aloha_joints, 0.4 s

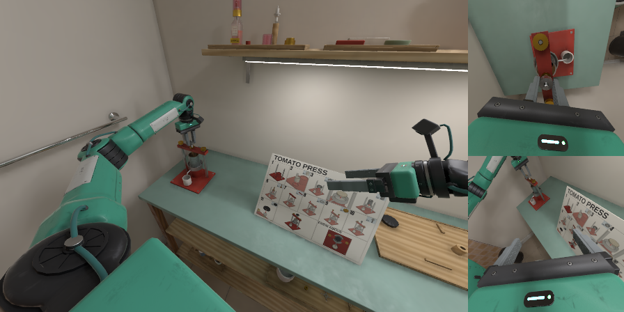R joints 57 24 -30 119 -96 87 12, 510 -16 385, 13 81 -58, 91 -33 -25, 110. L joints 70 69 -55 72 -102 103 -99, 592 639 234, 0 0 -100, -99 16 0, 27. Torso joints 629. Base. Camera 128 51 656, 67 45 -58, 56 -83 0
[1.221, 1.196, -0.956, 1.256, -1.786, 1.797, -1.733, 0.24, 0.987, 0.417, -0.520, 2.083, -1.676, 1.515, 0.217, 1.00, 0.629, 0.000, 0.000, 0.000]

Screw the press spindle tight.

[1.221, 1.195, -0.956, 1.257, -1.785, 1.797, -1.741, 0.38, 0.988, 0.416, -0.520, 2.083, -1.676, 1.515, 0.217, 1.00, 0.629, 0.000, 0.000, 0.000]
